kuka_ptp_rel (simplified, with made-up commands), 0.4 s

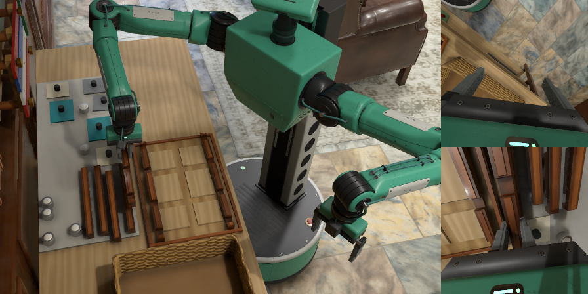R joints 103 42 -110 109 -88 77 7, 560 -192 867, 5 -4 -100, 86 -51 6, 21. L joints 3 104 11 107 108 -99 19, 438 538 1059, 0 0 -100, 0 100 0, 110. Torso joints 543. Base. Camera 1190 824 2195, -49 -46 -74, -72 70 5

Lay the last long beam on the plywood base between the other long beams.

R: PTP_REL {A1 -0.19, A2 -9.46, A3 2.00, A4 3.82, A5 1.85, A6 -0.60, A7 12.51}
R: GRIP(0.0)
L: PTP_REL {A1 0.00, A2 0.10, A3 0.08, A4 -0.04, A5 0.11, A6 -0.05, A7 -0.01}
SET_torso({t1 -1.0})
